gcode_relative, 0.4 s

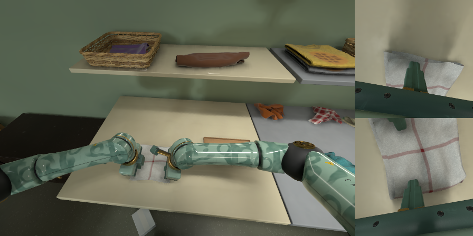R 384 78 838, 16 34 -93, 99 1 17, 0. L 383 201 836, 18 -1 -98, 98 0 18, 0. Base. Head 6 46. Camera 135 8 1405, 69 7 -72, 10 -99 0

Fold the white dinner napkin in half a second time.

T1 G91 G1 X-6.7 Y-0.2 Z-0.5 A0.1 B0.4 C0.0 S0.4
T2 G91 G1 X-6.8 Y0.4 Z0.0 A0.0 B0.9 C0.0 S0.0
